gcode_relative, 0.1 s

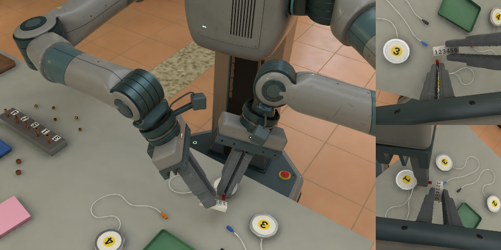R 576 166 71, -9 50 -86, 89 42 16, 17. L 527 181 50, 27 -20 -94, 38 -88 29, 5. Camera 1044 373 704, -66 -36 -66, -47 88 -1

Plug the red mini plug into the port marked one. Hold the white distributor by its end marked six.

T1 G91 G1 X0.0 Y0.0 Z0.0 A0.0 B0.0 C0.0 S0.0
T2 G91 G1 X0.6 Y0.0 Z0.2 A0.0 B0.0 C0.0 S0.1
